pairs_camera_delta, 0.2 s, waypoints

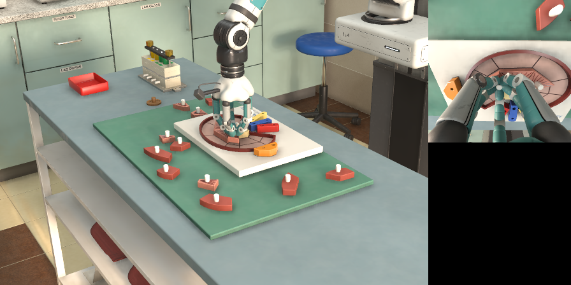R 53 -34 1691, 4 91 40, 42 -38 83, 8, tips 0 -12 146, 11 -4 146, 7 10 146, -7 10 146, -12 -4 146. Base. Camera 1586, -4 -91 -42

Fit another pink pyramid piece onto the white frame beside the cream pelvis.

position x=+0 y=+3 z=+1 rotation rx=+0.8 ry=+0.1 rz=-0.1 grip=-8 thumb thumb_x=+0 thumb_y=+5 thumb_z=-2 index index_x=-6 index_y=+2 index_z=-3 middle middle_x=-4 middle_y=-6 middle_z=-3 ring ring_x=+3 ring_y=-6 ring_z=-3 little little_x=+5 little_y=+2 little_z=-3 | base forward=+0 left=-1 turn_left=+0.0
